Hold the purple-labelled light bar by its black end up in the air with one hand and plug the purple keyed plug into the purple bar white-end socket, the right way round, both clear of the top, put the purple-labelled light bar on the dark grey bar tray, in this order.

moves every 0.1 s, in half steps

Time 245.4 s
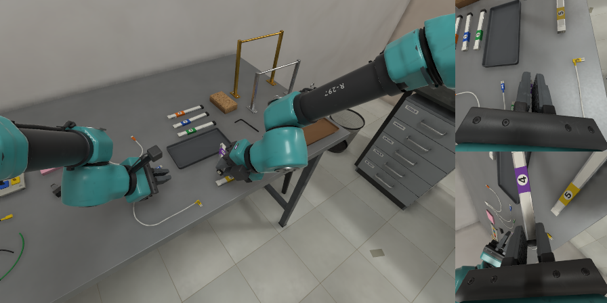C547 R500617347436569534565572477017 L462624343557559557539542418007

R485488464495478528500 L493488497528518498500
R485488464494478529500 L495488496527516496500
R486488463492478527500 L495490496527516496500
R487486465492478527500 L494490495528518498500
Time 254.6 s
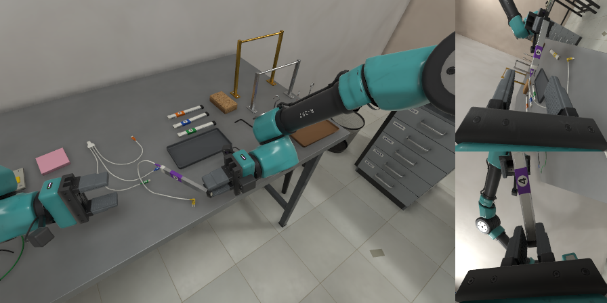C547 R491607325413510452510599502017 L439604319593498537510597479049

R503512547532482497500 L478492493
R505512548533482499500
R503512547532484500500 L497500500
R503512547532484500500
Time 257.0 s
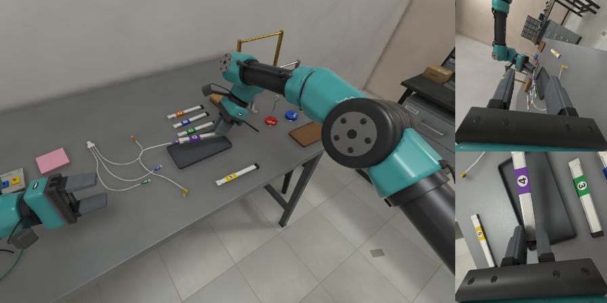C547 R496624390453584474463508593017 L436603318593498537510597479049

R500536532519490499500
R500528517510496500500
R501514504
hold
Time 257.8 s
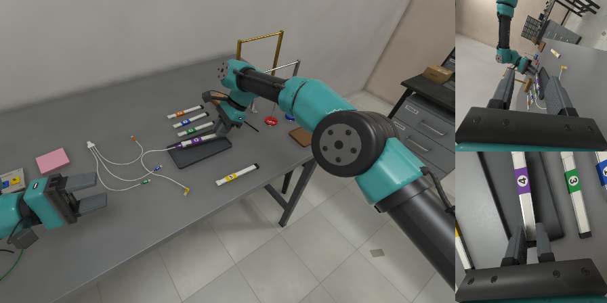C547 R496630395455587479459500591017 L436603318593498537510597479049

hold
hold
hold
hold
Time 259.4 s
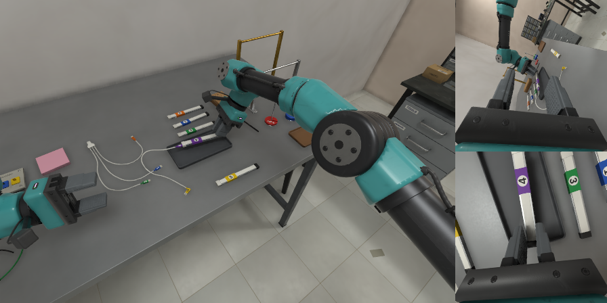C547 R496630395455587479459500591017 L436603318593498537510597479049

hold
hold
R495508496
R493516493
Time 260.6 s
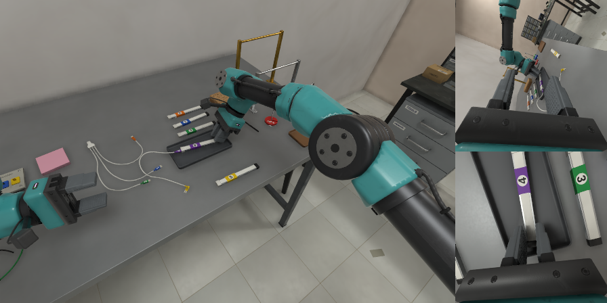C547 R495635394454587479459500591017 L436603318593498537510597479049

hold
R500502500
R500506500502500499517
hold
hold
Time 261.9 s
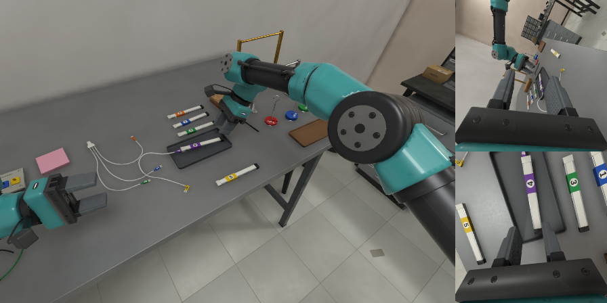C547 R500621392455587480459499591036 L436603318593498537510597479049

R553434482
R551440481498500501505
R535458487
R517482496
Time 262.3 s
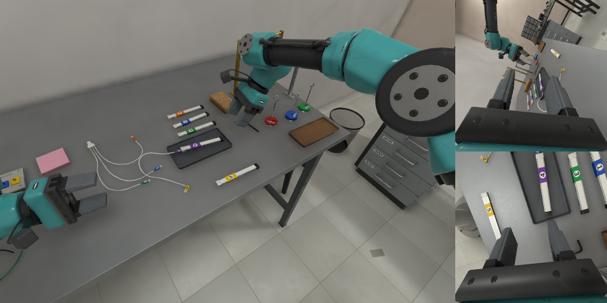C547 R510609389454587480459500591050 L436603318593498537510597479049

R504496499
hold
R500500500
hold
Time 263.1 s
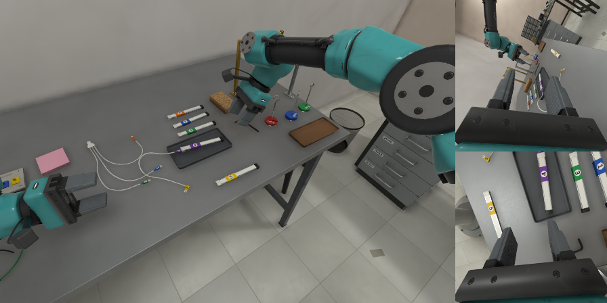C547 R510609388455587480459500591050 L436603318593498537510597479049

hold
hold
hold
hold
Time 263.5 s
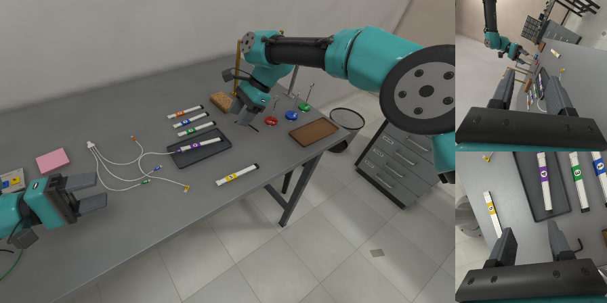C547 R510609388455587480459500591050 L436603318593498537510597479049

done
